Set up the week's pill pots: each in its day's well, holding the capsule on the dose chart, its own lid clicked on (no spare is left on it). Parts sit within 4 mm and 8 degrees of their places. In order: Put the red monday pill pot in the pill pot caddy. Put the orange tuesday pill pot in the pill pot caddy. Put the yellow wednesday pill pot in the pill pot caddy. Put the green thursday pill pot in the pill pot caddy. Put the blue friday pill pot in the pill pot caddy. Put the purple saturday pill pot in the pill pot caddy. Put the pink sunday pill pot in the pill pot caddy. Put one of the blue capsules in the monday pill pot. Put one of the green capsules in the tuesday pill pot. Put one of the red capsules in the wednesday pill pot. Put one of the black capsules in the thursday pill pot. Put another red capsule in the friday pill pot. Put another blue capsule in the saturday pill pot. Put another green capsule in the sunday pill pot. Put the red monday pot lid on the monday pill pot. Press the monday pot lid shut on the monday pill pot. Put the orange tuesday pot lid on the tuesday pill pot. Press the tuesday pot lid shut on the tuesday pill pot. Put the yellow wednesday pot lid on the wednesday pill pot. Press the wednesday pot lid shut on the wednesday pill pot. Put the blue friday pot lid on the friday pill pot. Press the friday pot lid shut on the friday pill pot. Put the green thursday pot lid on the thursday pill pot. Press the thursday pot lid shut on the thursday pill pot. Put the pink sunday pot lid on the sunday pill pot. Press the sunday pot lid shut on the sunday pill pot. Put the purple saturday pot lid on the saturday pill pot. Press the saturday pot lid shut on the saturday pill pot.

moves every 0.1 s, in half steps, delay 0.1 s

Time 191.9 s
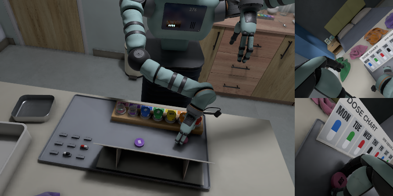C545 R550677371500600500436500423036t512515605i518564605m503563605e500620424 L575583391500600500500500600081t513510603i518411604m503410605e645546441

Rt501512498
Rt501512498i500492499m501495499
hold
R500494502
R498480502e496486492
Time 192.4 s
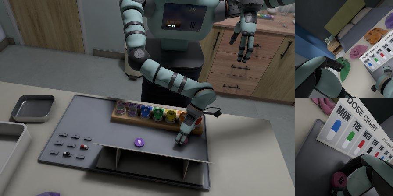C545 R549677371500600500436500423034t513517604i518563605m503563605e500620424 L575583391500600500500500600081t513510603i518411604m503410605e645546441

R496460504500496500500
R486438508500492498500
R474424513500490498500
R453428521500486500500
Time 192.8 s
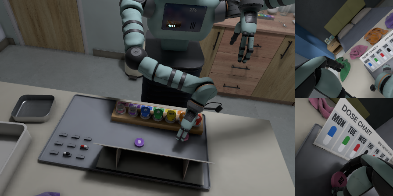C545 R549669371500600500438500421034t513517604i518563605m504563605e495617422 L575583390500600500500500600081t513510603i518411604m503410605e645546441

R433442530500482502500
R417462536500480500500
R407478541502478500500
R405490543502478502500
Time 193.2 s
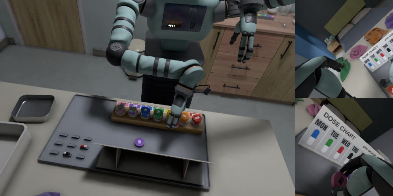C545 R535657377501600499449499414034t513517604i518563605m504563605e476613422 L575583391500600500500500600081t513510603i518411604m503410605e645546441

R405496543502478502500
R405498543502476500500
R405498543500476500500
R405498543500478502500
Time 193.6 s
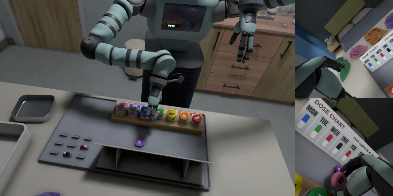C545 R514655386501600500465500406034t513517604i518563605m504563605e451613431 L575583391500600500500500600081t513510603i518411604m503410605e645546441

R407498543502480502500
R409502540502484500500
R415504538500486500500
R437506530500490500500
